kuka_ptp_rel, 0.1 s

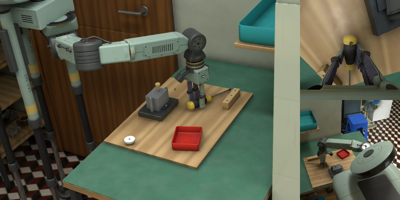R joints 40 105 -96 96 -76 82 171, 751 80 34, 0 0 -100, -90 43 0, 32. Torso joints 611. Base. Camera 1503 -1283 1008, -49 70 -52, 85 52 -11

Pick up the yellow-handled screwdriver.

PTP_REL {A1 0.02, A2 0.35, A3 0.34, A4 -0.18, A5 0.41, A6 0.35, A7 -0.14}
GRIP(0.0)
